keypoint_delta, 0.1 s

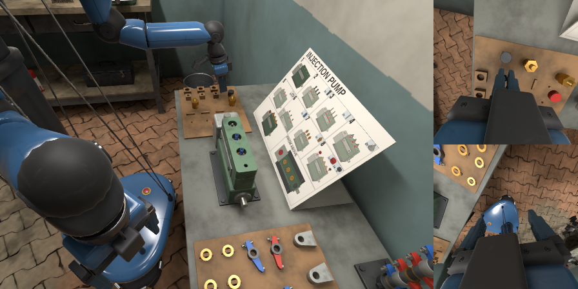R -136 409 124, 0 100 0, -56 0 -83, 94. L 41 531 796, 19 98 6, 17 2 -99, 9. Base. Camera 590, 2 74 67, 100 -3 0

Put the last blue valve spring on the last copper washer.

R500500500 L505475464494500501496501493 B500500500
